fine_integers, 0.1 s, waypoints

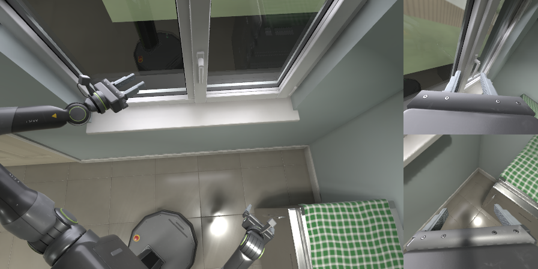R 541 -253 1073, 57 0 -82, 0 -100 0, 110. L 560 388 1447, 97 -11 -21, -6 -97 22, 46. Camera 399 -37 2101, 24 20 -95, 66 -75 0
54077,-25343,107261,29960,-6,9411,11000,55972,38850,144677,22874,1380,18236,4574

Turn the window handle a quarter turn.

54100,-25246,107281,29997,-19,9265,11000,54844,39777,143840,22537,1803,18589,4574
